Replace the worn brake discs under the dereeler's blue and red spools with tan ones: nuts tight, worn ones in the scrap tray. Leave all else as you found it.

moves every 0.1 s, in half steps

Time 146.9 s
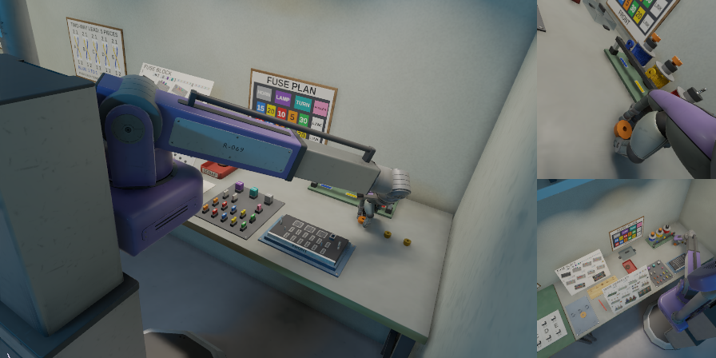C529 R591656483500600500498500600024t515526622i524566623m506564623r492528564l483531556e572599450

Rr499500500
Rt500499500i500501500m500501500r499500500
Rm500501500
Rt500497500i500503500m500503500
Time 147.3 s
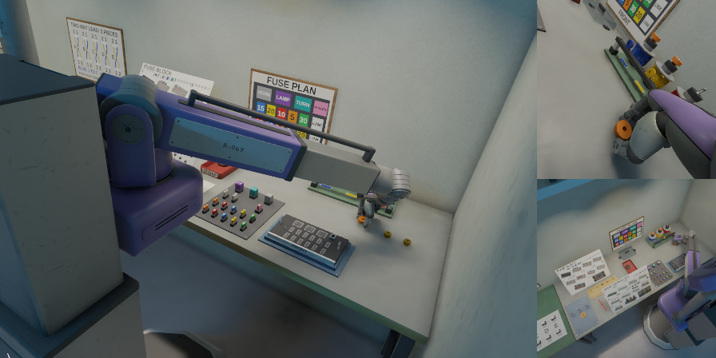C529 R591656483500600500498500600027t515524622i524567623m506566623r492528565l483531557e572599450

Rt500493500i500508500m500508500r500500503l500500503
Rt500490500i500510500m500511500r500501506l500500505
Rt500490500i500512499m500512500l500501510
Rt500490500i500511499m500512500r500502509l500500506
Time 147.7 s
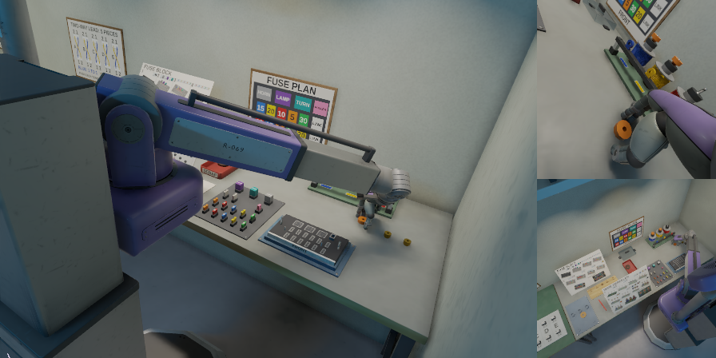C529 R591656483500600500498500600050t515514622i524579624m506579623r492529571l482531563e572599450

Rt501490500i500511499m501512500
Rt500489500i500511499m501512500r499502504l500500505
Rt500488500i500511499m500511500r499501503l500501506
Rt500488500i500511498m500511500
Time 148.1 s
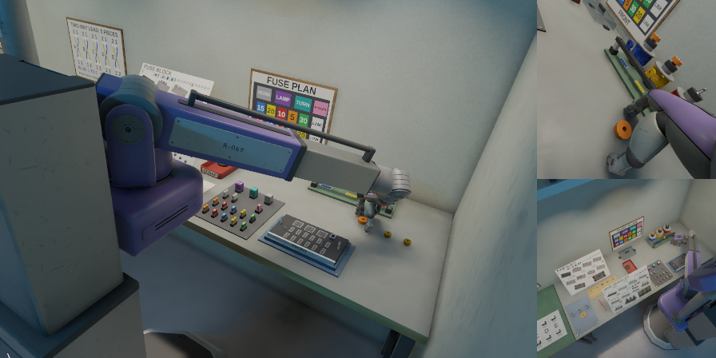C529 R591656483500600500498500600077t515500622i524593622m506593623r491531578l482531569e572599450

Rt500490500i500510498m500510500r500500501l500501502
Rl500501501
Rt500498499
hold
Rt500501500
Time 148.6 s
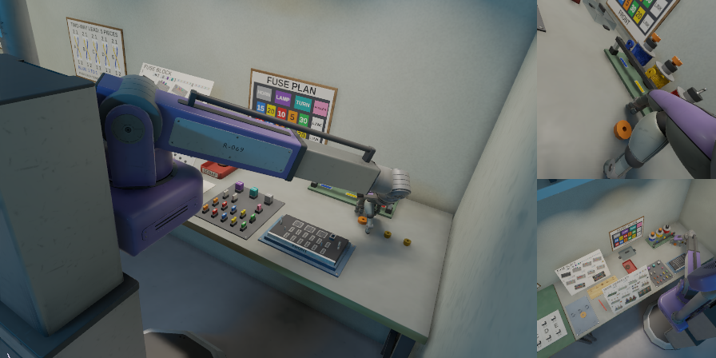C529 R591656483500600500498500600092t515494622i524601620m506601623r491531579l482532570e572599450

R500494500
R500476500
R500454500500502500500
R505426504500506500500
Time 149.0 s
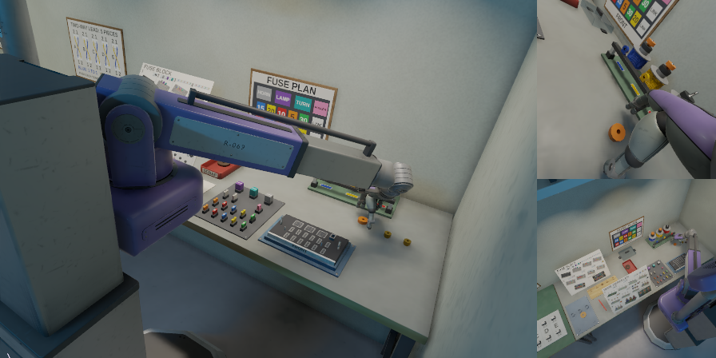C529 R591650483500600500499500600092t515494622i524601620m506601623r491531579l482532570e571595450

R517406507500514500500
R544402521500536500500
R571410536500558500500
R587434551500574500500
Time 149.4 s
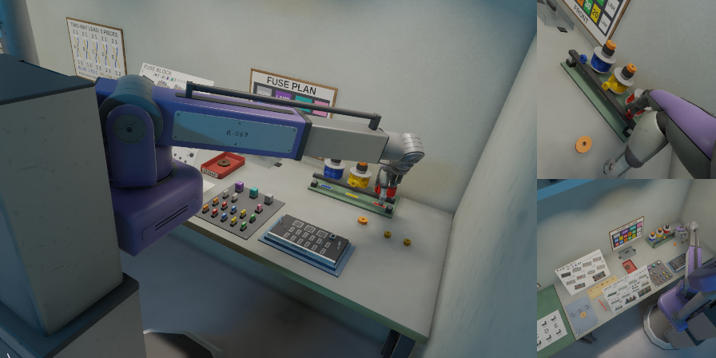C529 R602630488499600499530501595092t515494622i524601620m506601623r491531579l482532570e573578453

R586456564502582499500
R572466582500588497500
R552468595500588497500
R533470599500580497500
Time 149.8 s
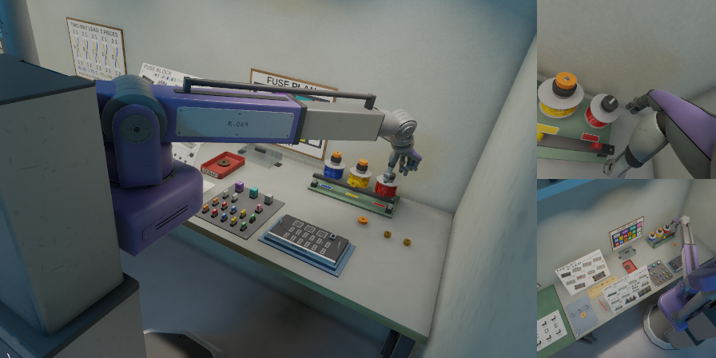C529 R616623506498600500580502559092t515494622i524601620m506601623r491531579l482532570e574571473

R519474594499570496500
R510480574499554496500
R505486550499536496500
R503492525500518497500
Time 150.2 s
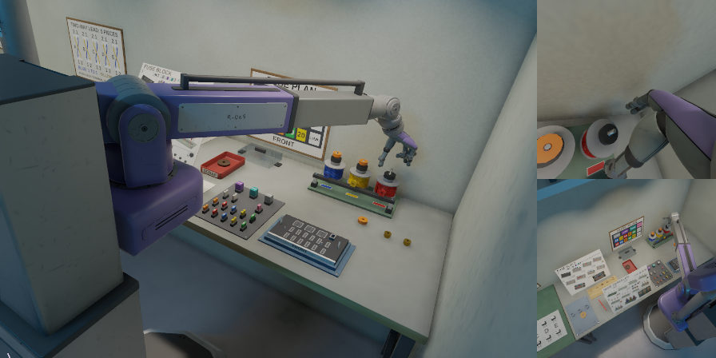C529 R619620520500600500596500528092t515494622i524601620m506601623r491531579l482532570e571568495

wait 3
R499498498500500500500
hold
hold
R497518500
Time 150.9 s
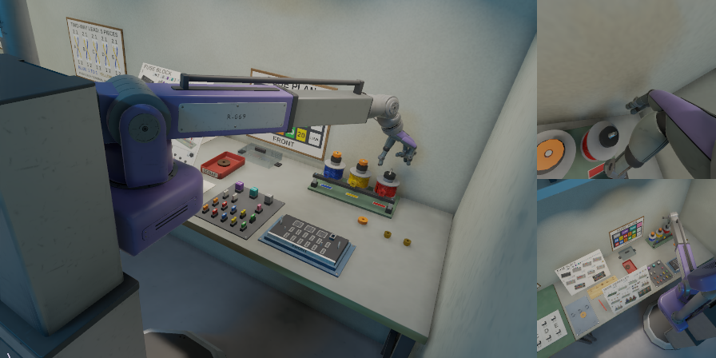C529 R619620520500600500596500527092t515494622i524601620m506601623r491531579l482532570e571568496

R497540500
R498560501
R500570500
R499570498
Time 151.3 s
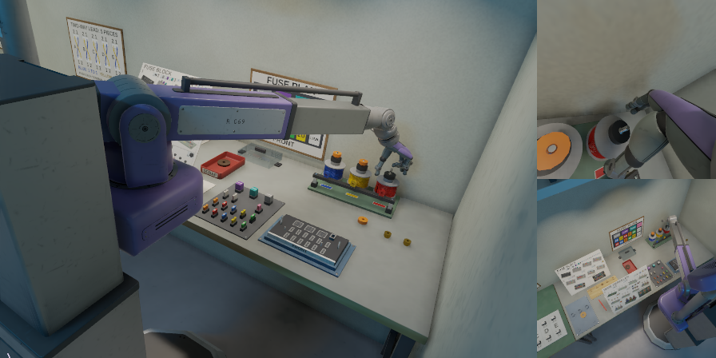C529 R619632520500600500596500527092t515494622i524601620m506601623r491531579l482532570e571578496

R498558497
R499540498
R499524498
R499510498
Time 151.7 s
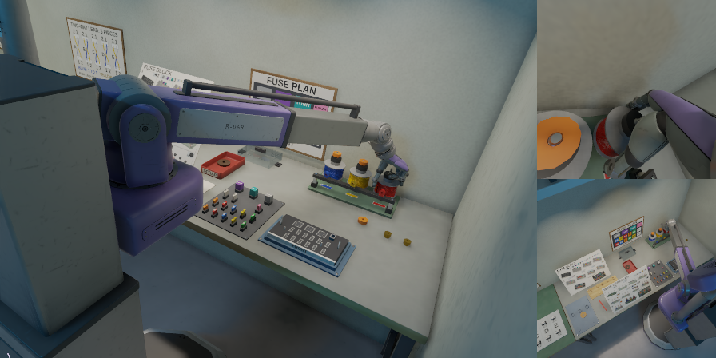C529 R619641520500600500596500527092t515494622i524601620m506601623r491531579l482532570e571587496

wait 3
Rt500503500i500497501m500498500
Rt500504500i500496502m500496500
Rt500504500i500495502
Rt500504500i499500500m500496500
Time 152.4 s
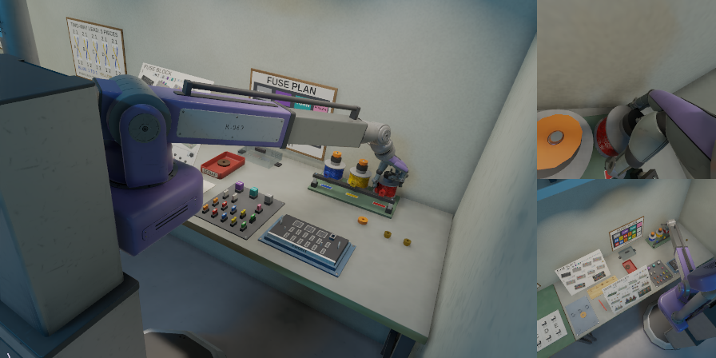C529 R619642520500600500596500527085t515497622i524597621m506598623r491531579l482532570e571587496

Rt500504500i500501500m500496500
Rt500504500
Rt500504500m500496500
Rt500504500m500496500
Rt500504500
Rt500503500m500496500
Rt500503500m500496500
Rm500496500
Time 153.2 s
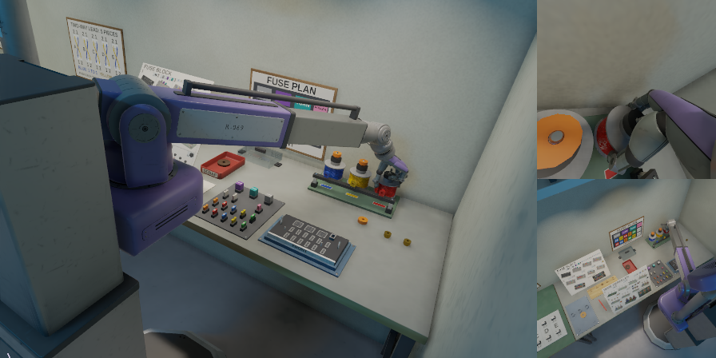C529 R619642520500600500596500527073t515505622i524599621m506589623r491531579l482532570e571587496

Rt500497500m500496500
Rt500507500i499495501m500496499r500500499
Rt501528497i499486503m500486498r500499496l501500497
Rt503545489i498477503m499477495l501499496
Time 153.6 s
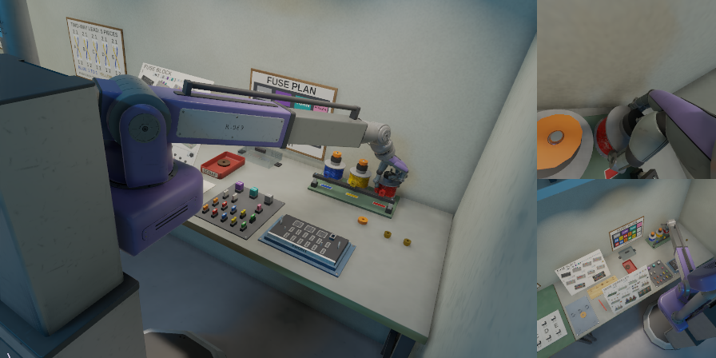C529 R619642520500600500596500527069t515507622i524595622m506587623r491531577l482532568e571587496

Rt504548486i499477502m499474494r500499496l502499496
Rt504549484i499475501m499473493r500499496l502500496
R497488500t504550484r500499496l502500496
R497470500r500499496l501499496
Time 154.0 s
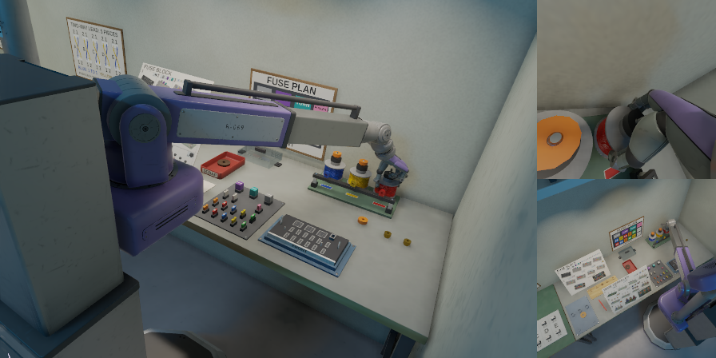C529 R619641520500600500596500527067t514507623i524592622m506586623r491530573l484531563e572587496

R497448500i498478501m500473493r500499496l500499496
R497434500
R497428500t505550483r500499496l500500497
R499426498r500499496
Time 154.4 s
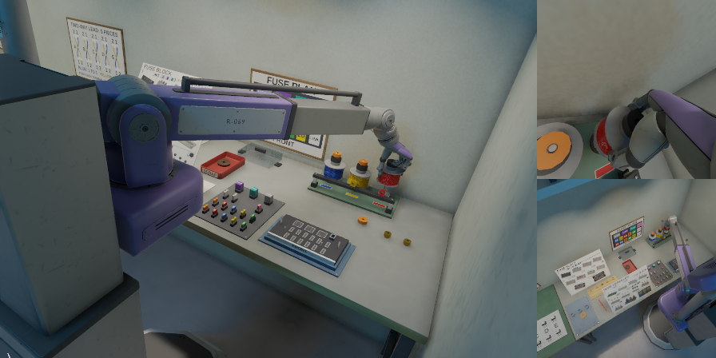C529 R619628520500600500596500527067t515507623i523592622m506586623r492529569l483530559e571577496

R499428498
R499430498r500500496l500501499
R500428497
R502424496
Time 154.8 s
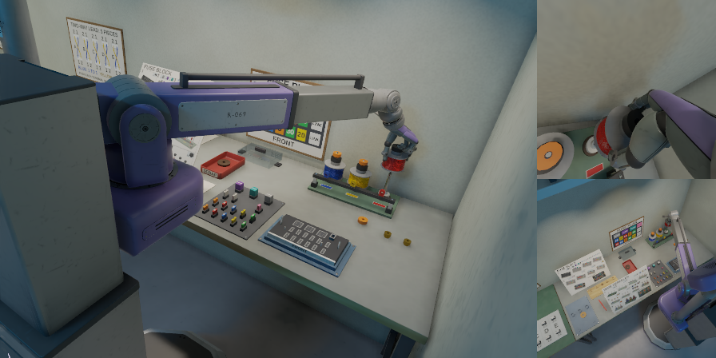C529 R619613520500600500596500527067t515507623i523592622m506586623r492528566l483531557e571564496

R517446479500496500500r500500497
R541492450500488500500
R558540426500482500500
R559568417500480500500
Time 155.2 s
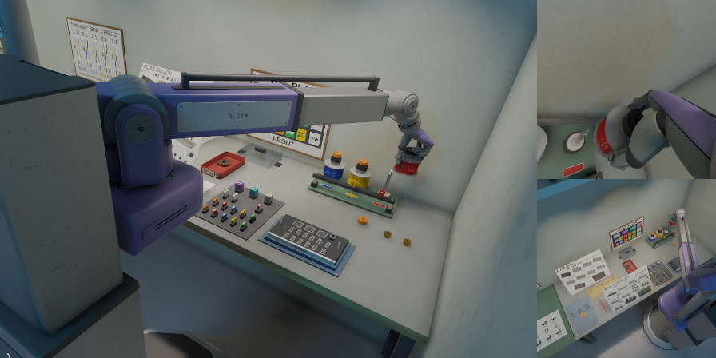C529 R628615509500600500593500536067t515507623i523592622m507586623r492528565l483531557e579562487

R554580413500480500500
R548584408500482500500
R539586412502484499500
R529588426502486499500
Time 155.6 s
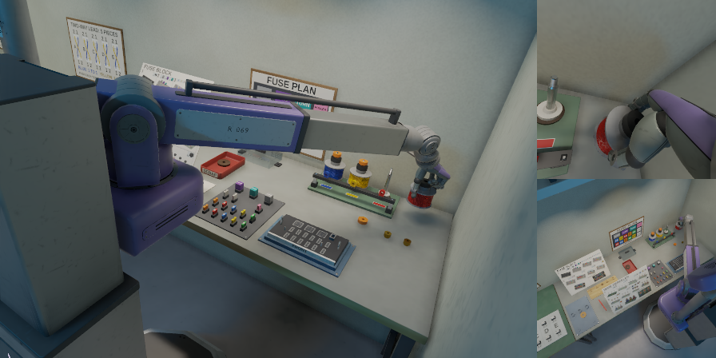C529 R638634491500600500587500548067t515507623i523592622m507586623r492528565l483531557e591578469

R518582449500490500500
R508566473
R500546490499498498500
R498530497
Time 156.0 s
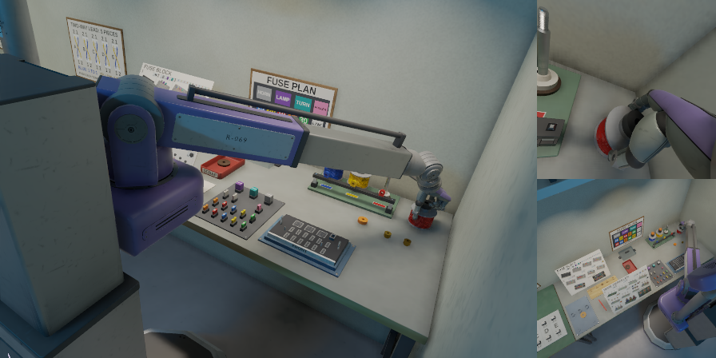C529 R640648486500600500586500552067t515507623i523592622m507586623r492528565l483531557e594592462

R497514500
hold
R497498500
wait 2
Rt502527495i500489501m499486498r500500499
Rt500499500i500499500m500499500r500500501l500500501
Ri500501500m500501500r499500500l500500499
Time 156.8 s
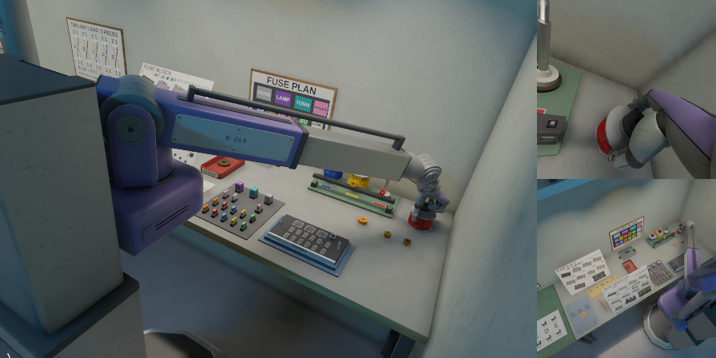C529 R640649486500600500586500552067t515507623i524593622m506587623r492528565l483531557e594594462

Rt500499500r500500499l500500499
Ri500501500m500501500r500500499l501500500
Rt500501500m500501500l500500501
Rt500497500i499503499m500505500r500500501
Rt500493499i500504499m500508500r500501505l499501505
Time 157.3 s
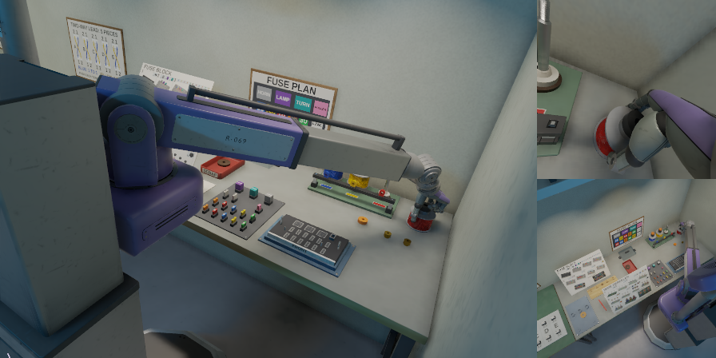C529 R640650486500600500586500552074t515503623i524596621m506589623r492528565l483531556e594594462

Rt501491499i500506498m500510500r500501506l500500506
Rt501491499i500506498m500510500l500500507
Rt500495500i500503499m500506500r500502508l500500510
Rt500498500i500499500r500501503l500500506
